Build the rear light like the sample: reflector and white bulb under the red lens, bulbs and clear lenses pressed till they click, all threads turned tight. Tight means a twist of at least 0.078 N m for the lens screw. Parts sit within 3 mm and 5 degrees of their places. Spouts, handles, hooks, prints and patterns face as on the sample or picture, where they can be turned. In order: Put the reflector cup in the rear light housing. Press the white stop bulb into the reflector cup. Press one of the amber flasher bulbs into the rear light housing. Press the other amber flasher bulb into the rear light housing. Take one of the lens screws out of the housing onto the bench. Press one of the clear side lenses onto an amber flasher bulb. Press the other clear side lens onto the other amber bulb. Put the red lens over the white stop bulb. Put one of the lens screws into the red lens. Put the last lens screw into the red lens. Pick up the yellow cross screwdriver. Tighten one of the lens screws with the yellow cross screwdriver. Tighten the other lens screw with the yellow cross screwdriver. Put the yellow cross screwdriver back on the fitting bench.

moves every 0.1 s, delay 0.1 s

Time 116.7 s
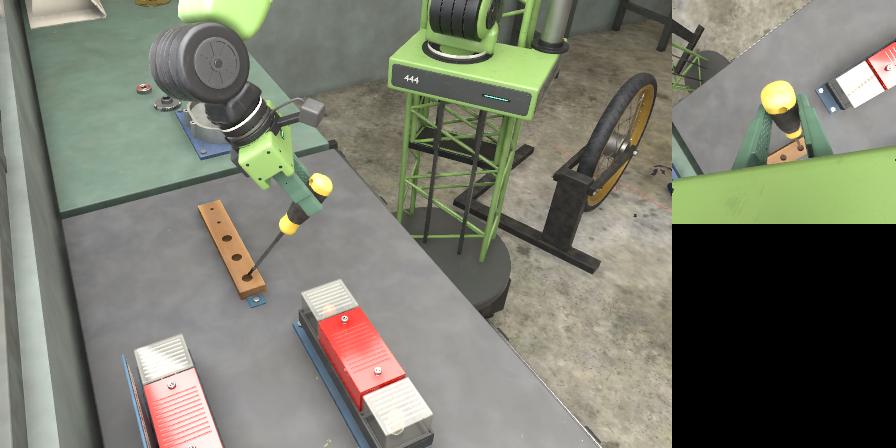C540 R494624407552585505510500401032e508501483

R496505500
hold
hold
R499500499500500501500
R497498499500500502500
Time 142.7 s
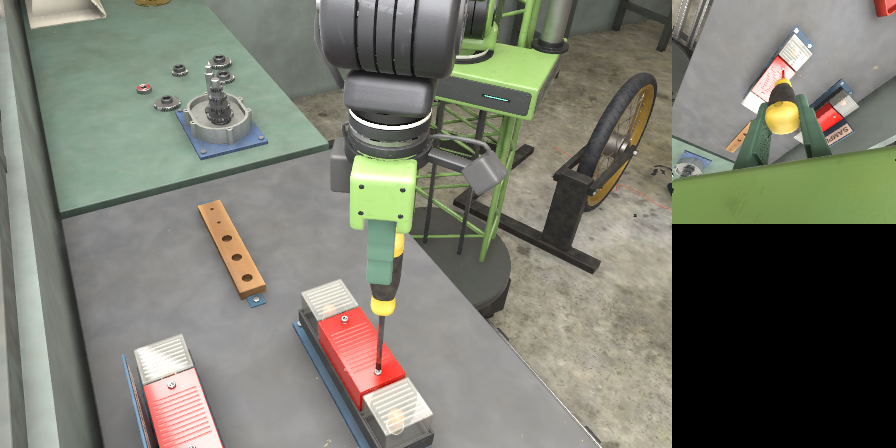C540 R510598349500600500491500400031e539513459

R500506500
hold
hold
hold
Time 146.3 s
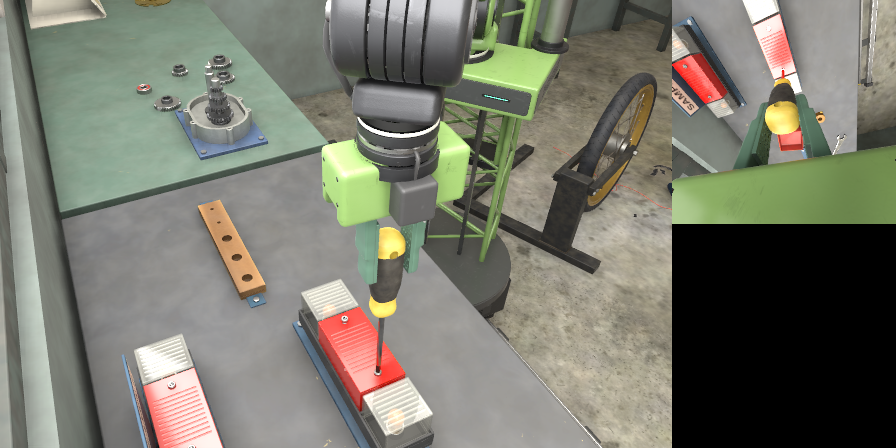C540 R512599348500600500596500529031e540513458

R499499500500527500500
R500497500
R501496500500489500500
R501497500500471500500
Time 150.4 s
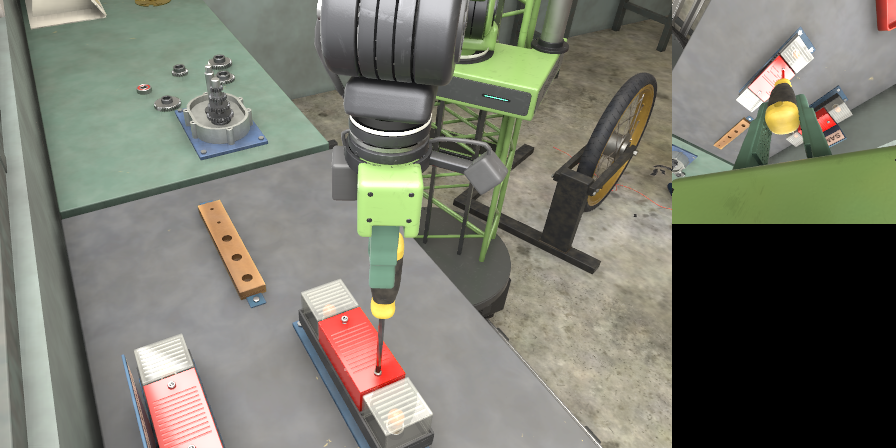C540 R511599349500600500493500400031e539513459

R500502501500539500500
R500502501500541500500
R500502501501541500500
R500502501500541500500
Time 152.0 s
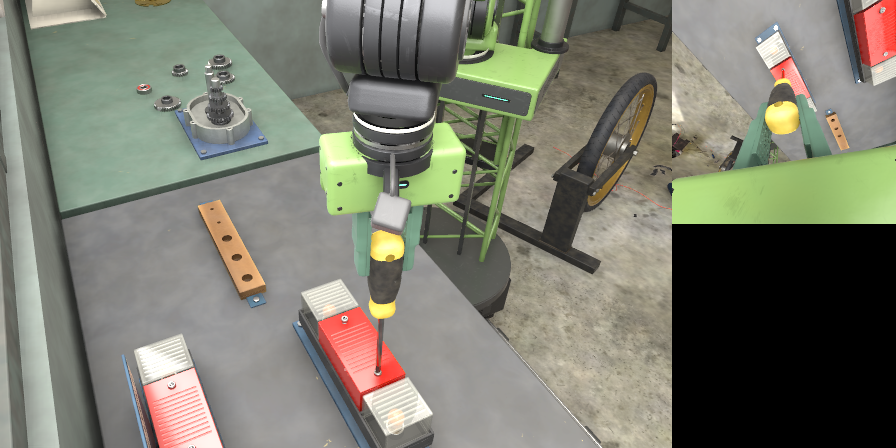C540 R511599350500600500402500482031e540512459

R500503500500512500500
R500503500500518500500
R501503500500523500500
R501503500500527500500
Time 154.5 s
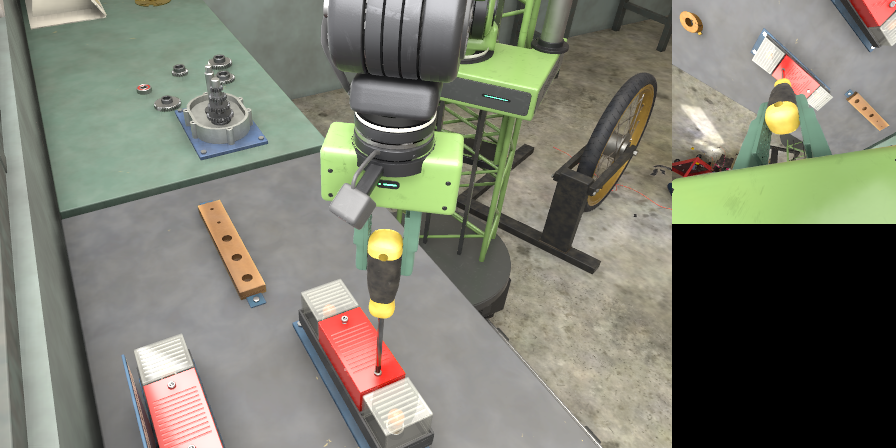C540 R512599350500600500403500526031e540511460

R499500500500488500500
hold
R500500500
hold
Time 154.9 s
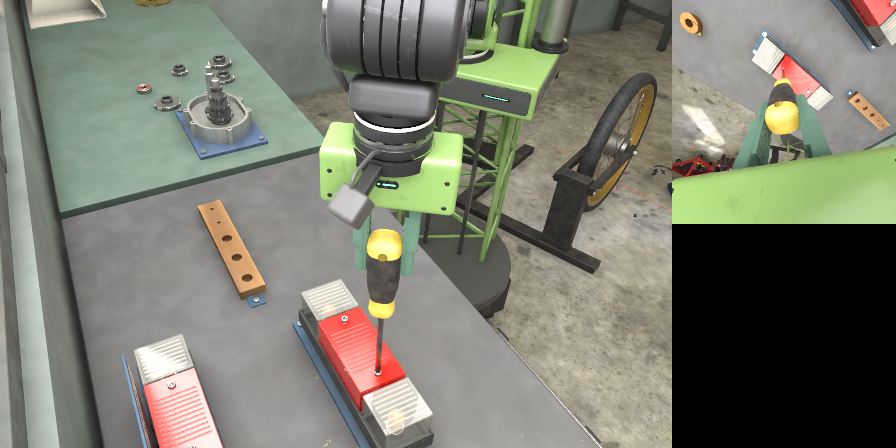C540 R512599350500600500402500520031e540511460

hold
R500501500
R500502500
R500503500
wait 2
R500503500500505500500
R500503500500510500500
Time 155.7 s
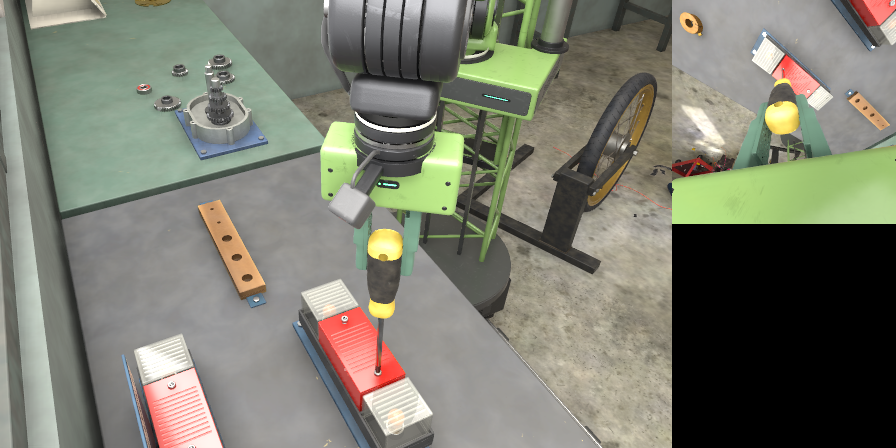C540 R512599350500600499402500521031e540511460

R500503500500513500500
R500503499500514500500
R499503499500514500500
R500500500500497500500
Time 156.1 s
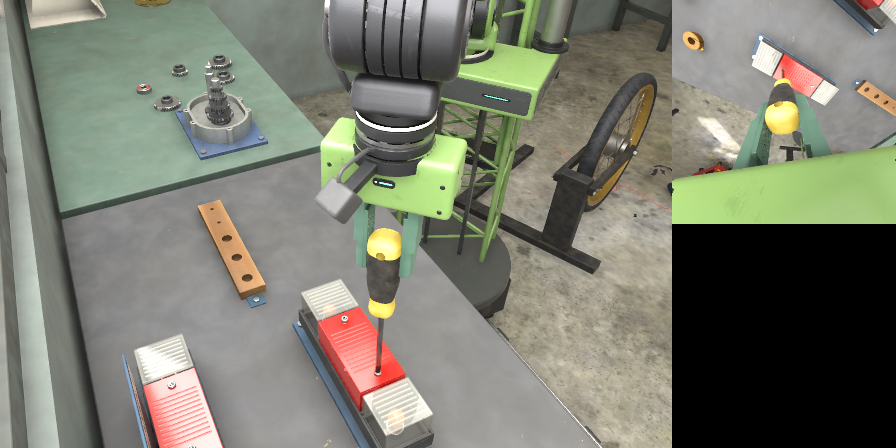C540 R512599350500600500408500539031e540511460

hold
hold
hold
hold
R500496500
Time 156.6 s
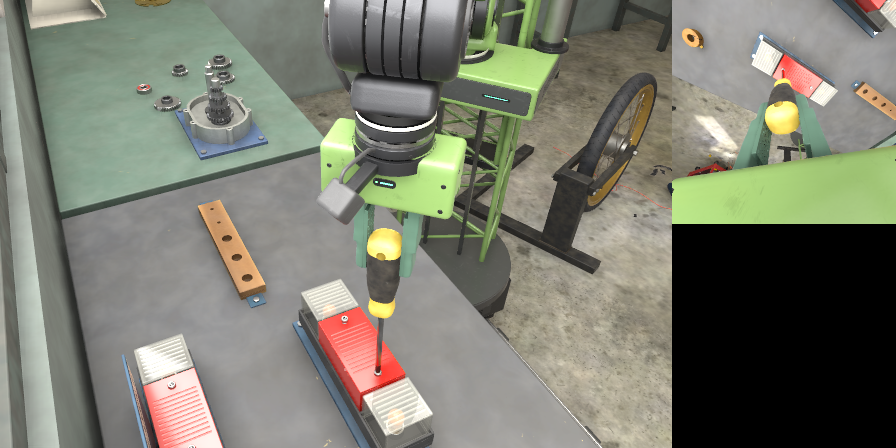C540 R512599350500600499405500532031e540511460

R499491501500499500500
R498487504500493500500
R496487506500485500500
R495491508500474500500
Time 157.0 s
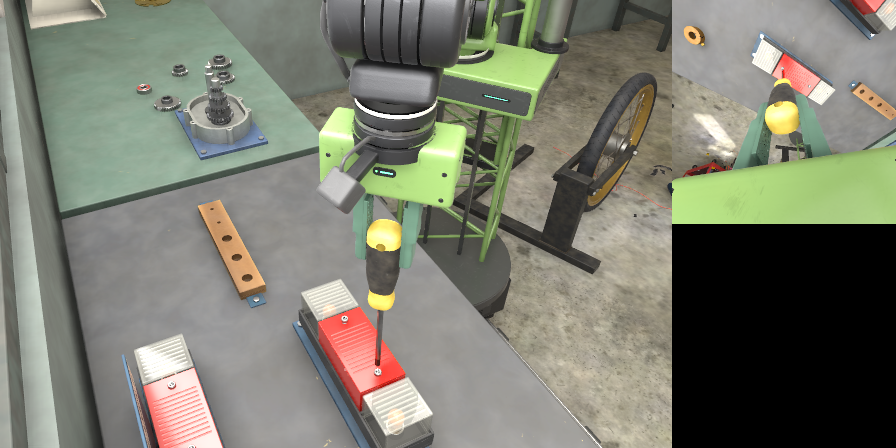C540 R511596351500600499404500528031e540510461

R494495509500465500500
R494497508500461500500
R495498507500461500500
R495500506500461500500
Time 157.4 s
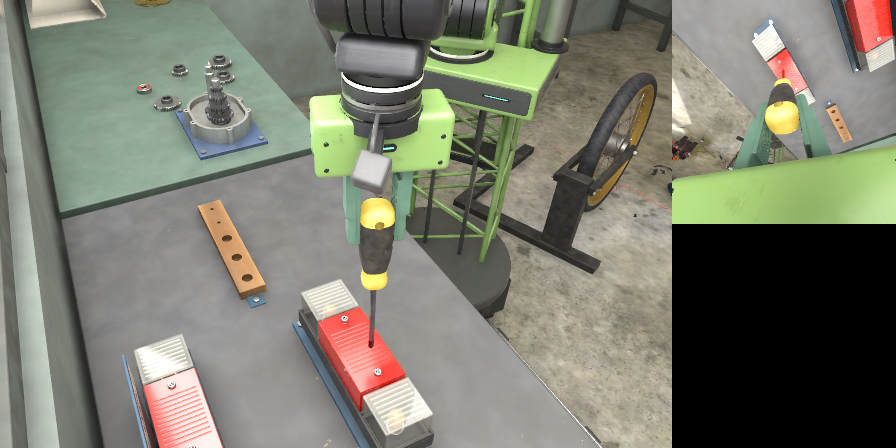C540 R509593355501600499404500473031e538506464

R496500506500461500500
R496499505500461500500
R496499506500461501500
R496499506500461501500
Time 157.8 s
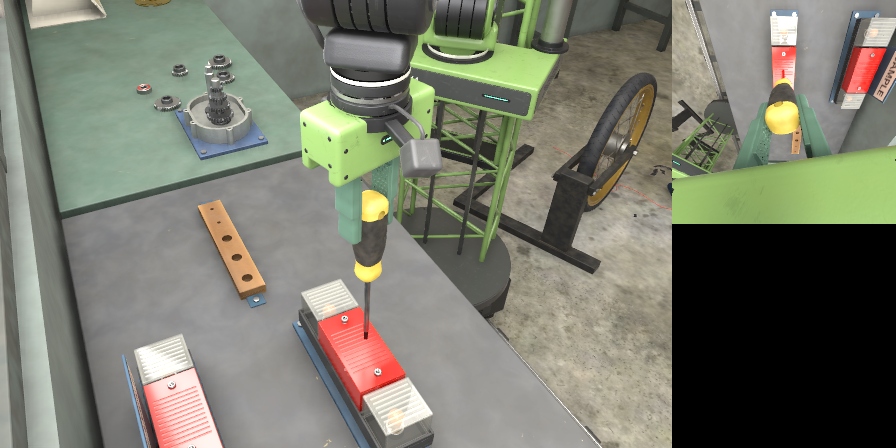C540 R507593357501600500430501429031e538505466

R496499506500461500500
R496499506500461500500
R497499506500461500500
R497499506500461500500
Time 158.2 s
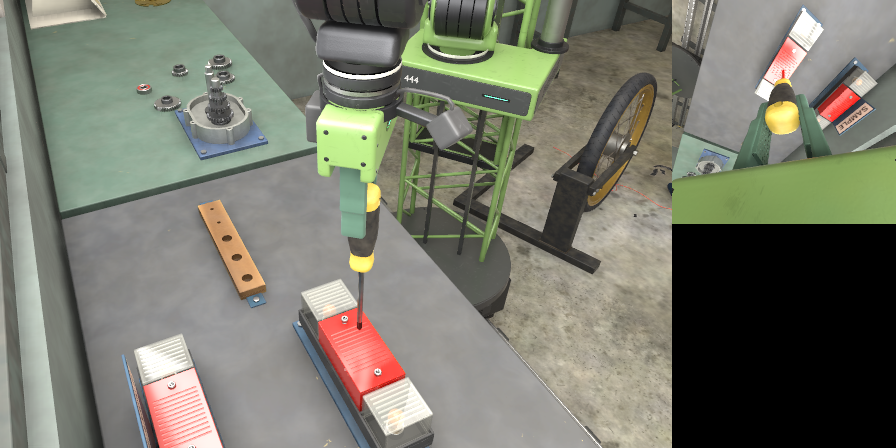C540 R505593359500600500482500402031e537503468

R497500506500461500500
R497500506500460500500
R498498506500460500500
R497500507500462500500
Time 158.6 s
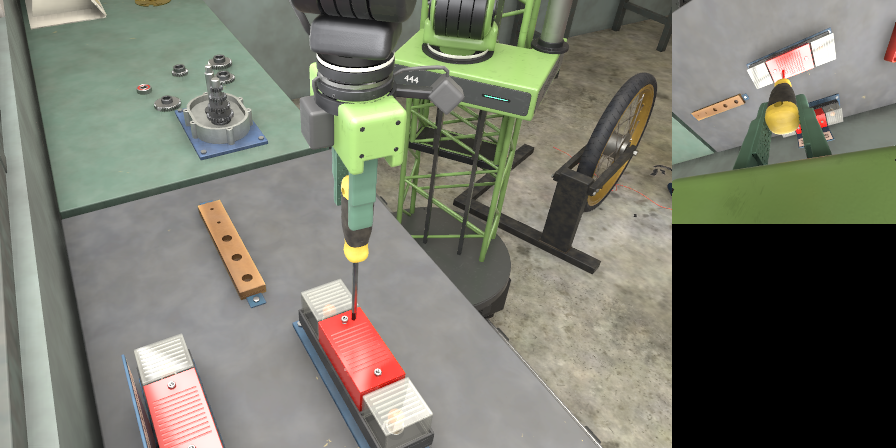C540 R504592362500600500548500412031e536501470

R497502509500464500500
R497505509500470500500
R498508506500481500500
R499510503500491500500
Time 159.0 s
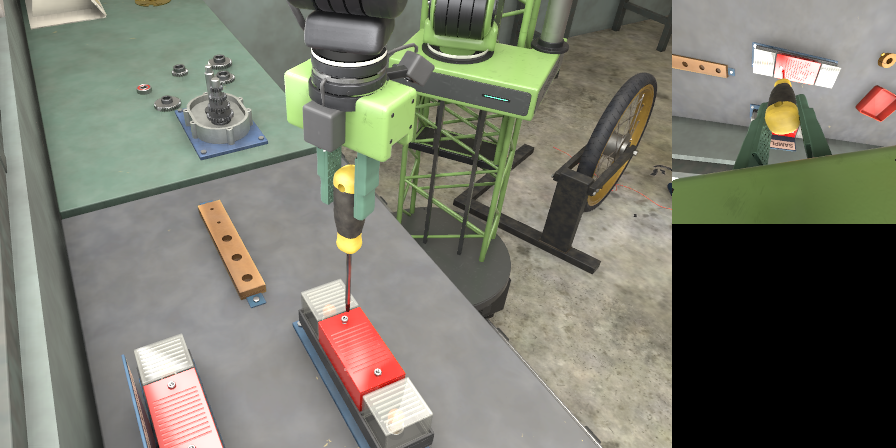C540 R503593366500600500581500442031e536499472

R500507501
R500503500
R500501500500500500500
hold
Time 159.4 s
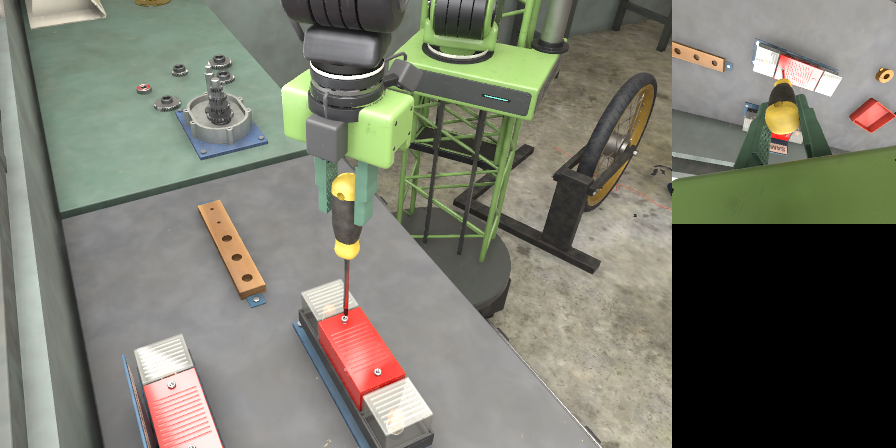C540 R502596366500600500586500449031e536499472

hold
R499501500
R499503500
R500505500
R500506500500502500500
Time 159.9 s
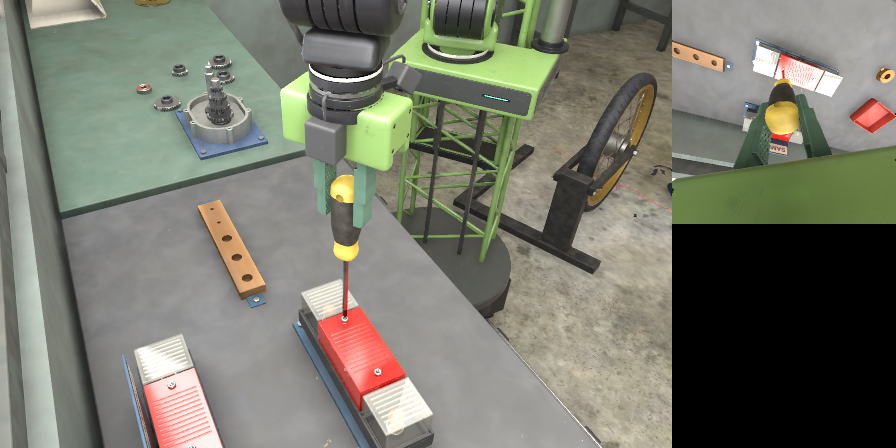C540 R502597366500600500586500449031e536499472

R499504501500517500500
R499503501500533500500
R499503501500539500500
R499503501500541500500
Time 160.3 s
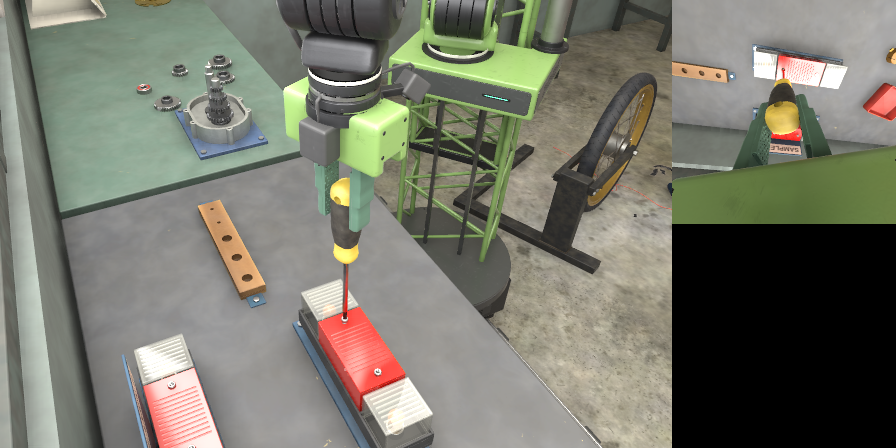C540 R502598367500600500570500429031e535499472

R499503501500541500500
R499503501500541500500
R499503501500541500500
R499502501500541500500
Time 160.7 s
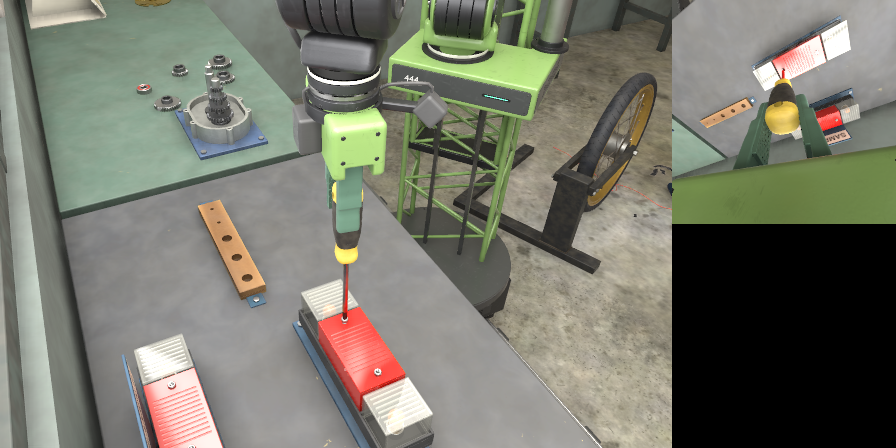C540 R502598367500600500509500400031e535499472

R500502501500541500500
R500502501500541500500
R500502501500541500500
R500502501500541500500
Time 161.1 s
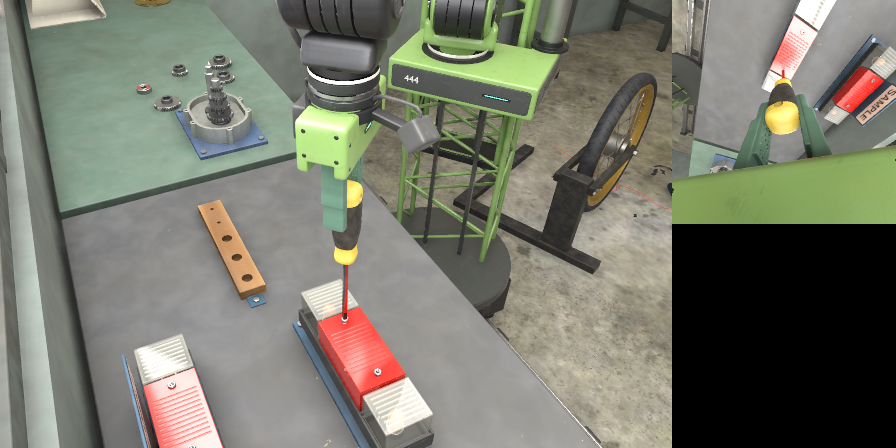C540 R502598368500600500457500410031e535499472

R501502501500541500500
R501502501500541500500
R501502501500541500500
R501502500500541500500
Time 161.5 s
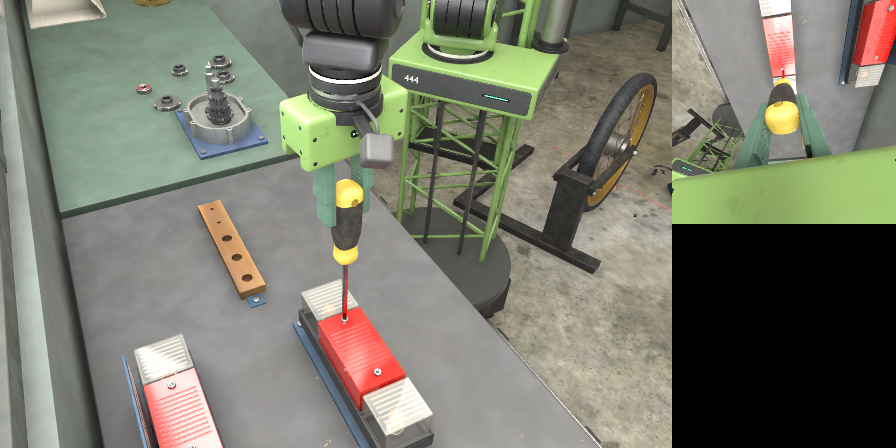C540 R502598368500600500409500458031e536498473

R501502500500541500500
R501502500500541500500
R501502500500541500500
R501502500500541500500
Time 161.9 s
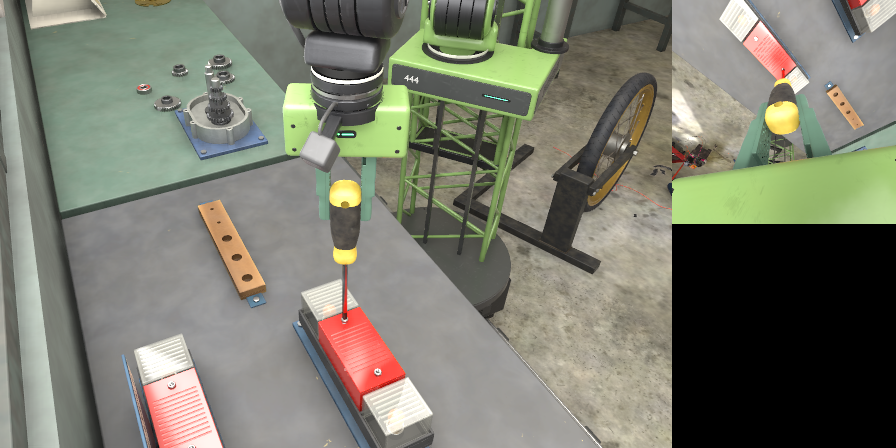C540 R503598369500600500402500519031e536498473

R501502499500541500500
R501502499500541500500
R501502499500541500500
R501502499500541500500
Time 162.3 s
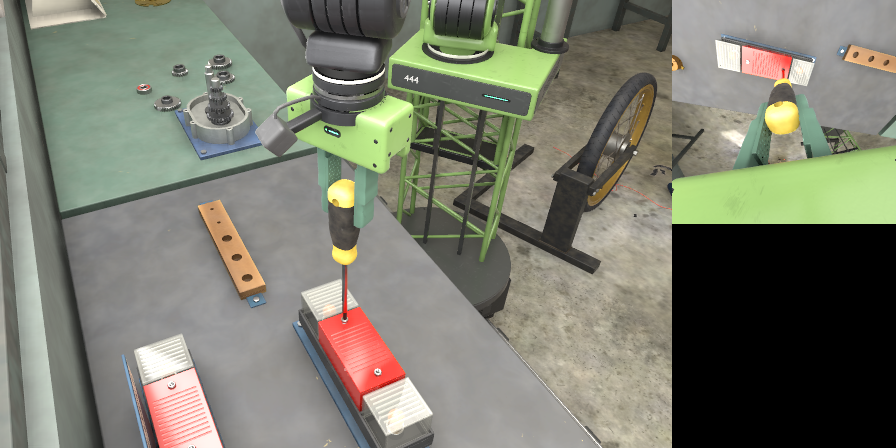C540 R503598368500600500431500572031e536498473

R501502499500541501500
R501502499500541501500
R501502499500541500500
R500502499500541500500
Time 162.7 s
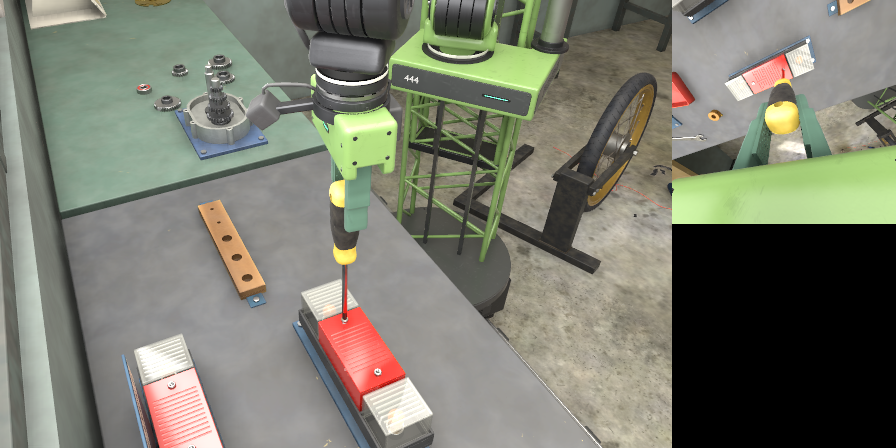C540 R504598368500600500478500598031e536498472

R500502498500541500500
R500502498500541500500
R500502498500540500500
R500502499500540500500
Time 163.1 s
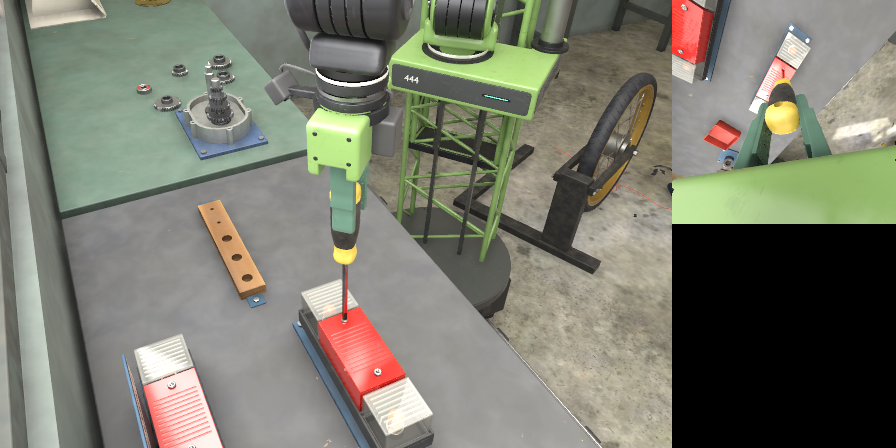C540 R503598367500600500545500589031e536499472

R499502499500541500500
R499502499500541500500
R499502499500541500500
R499502499500541500500
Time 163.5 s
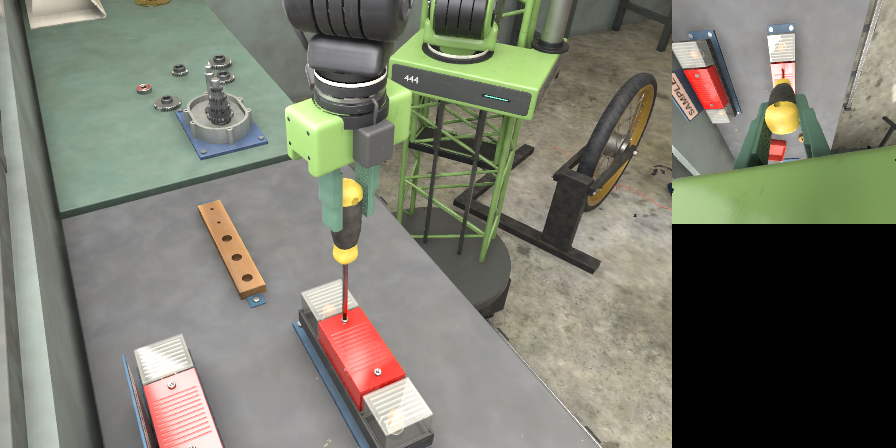C540 R503598367500600500584500554031e536499472

R499502499500541500500
R499501499500536500500
R499498499500521500500
R500496500500501500500
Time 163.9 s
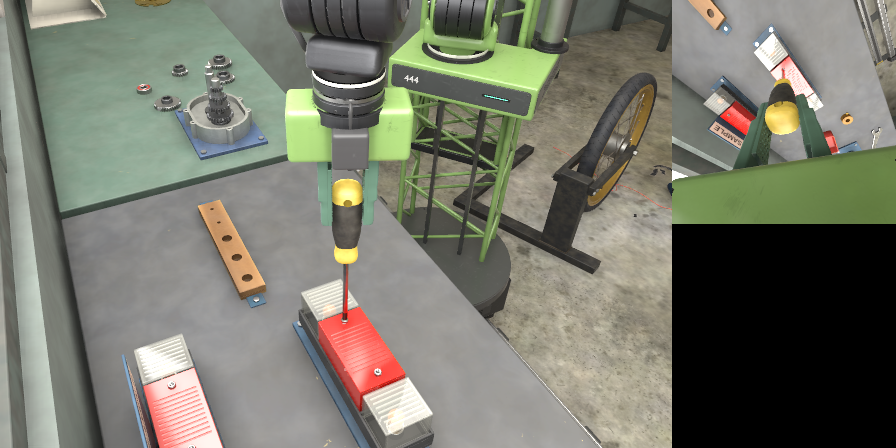C540 R503598367500600500600500494031e536500471

R501496500500480500500
R501498501500465500500
R501500500500460500500
R501500501500460500500
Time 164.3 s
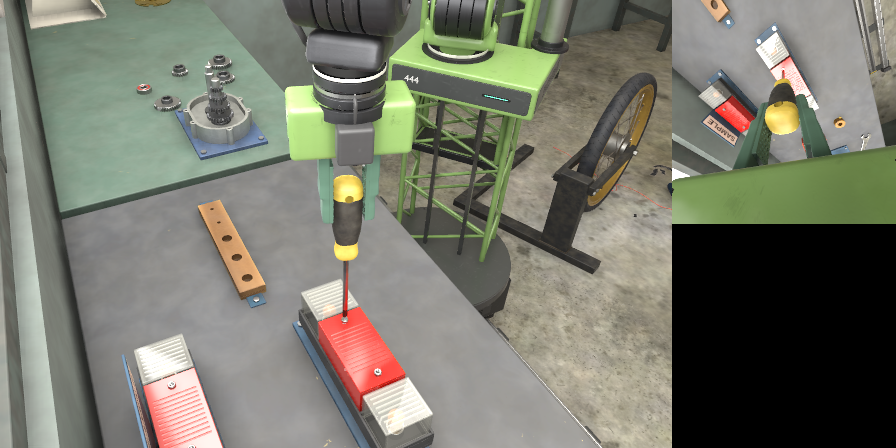C540 R503597367500600500598500521031e536499472

R502500501500461500500
R501500501500461500500
R501500501500460500500
R500499501500460500500
